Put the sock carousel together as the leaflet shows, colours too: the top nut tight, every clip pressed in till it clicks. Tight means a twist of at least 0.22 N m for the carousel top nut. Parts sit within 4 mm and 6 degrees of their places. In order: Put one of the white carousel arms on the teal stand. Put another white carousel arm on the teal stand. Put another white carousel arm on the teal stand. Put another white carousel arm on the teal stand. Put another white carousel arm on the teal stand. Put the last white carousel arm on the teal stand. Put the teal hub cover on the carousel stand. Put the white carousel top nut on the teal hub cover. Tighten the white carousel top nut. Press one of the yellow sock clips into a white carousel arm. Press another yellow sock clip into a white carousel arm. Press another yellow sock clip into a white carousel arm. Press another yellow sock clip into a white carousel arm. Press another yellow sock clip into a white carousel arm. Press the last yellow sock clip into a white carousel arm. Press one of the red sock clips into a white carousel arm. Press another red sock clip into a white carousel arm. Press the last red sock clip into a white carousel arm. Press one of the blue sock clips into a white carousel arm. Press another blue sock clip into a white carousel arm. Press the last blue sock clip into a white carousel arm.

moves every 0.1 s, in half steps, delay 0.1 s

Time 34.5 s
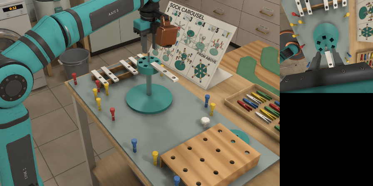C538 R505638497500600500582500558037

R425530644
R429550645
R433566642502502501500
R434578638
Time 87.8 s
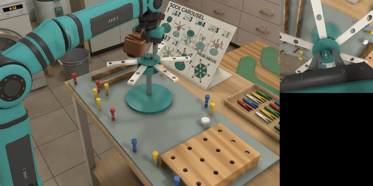C538 R505648496500600500593500462039

R508448490500490500500
R523448477500472500507
R543460461500450500500
R563474448502430499500
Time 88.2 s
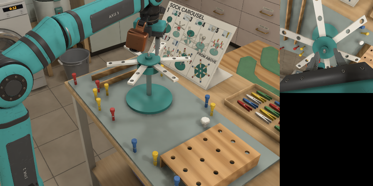C538 R507641494500600500595500470046

R575486439502416499500
R581492433502408499500
R583498430501404498500
R582504428499402498500
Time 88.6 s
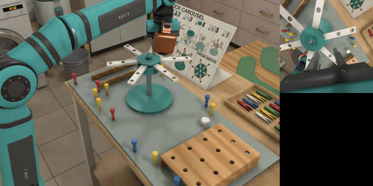C538 R519639485499600501599501515046

R580510429499400498500
R579516431499400498500
R577524434500400500500
R572536437500402500500
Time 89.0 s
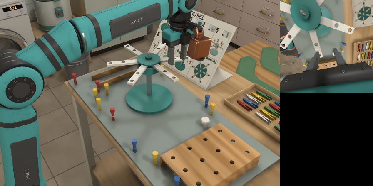C538 R532641475499600501577500564046

R567550441499402498500
R562562444499402498500
R556574448501402498500
R554584452499402498500
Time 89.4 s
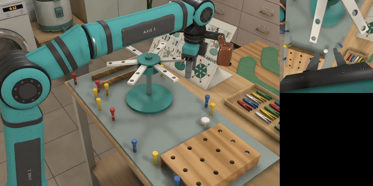C538 R543649466499600500533500594046

R550592455499404498500
R546598456499404498500
R544604457501406498500
R539606461501410498500
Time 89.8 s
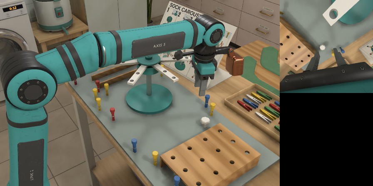C538 R551664459499600500481500598046

R536606465501418498500
R528594474501434498500
R518576483499458498500
R508550490500478500500
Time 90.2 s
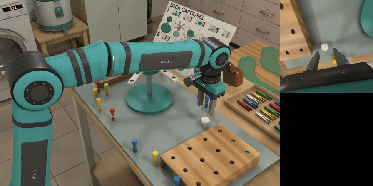C538 R557681454500600500442500581046

R501526496
hold
hold
hold
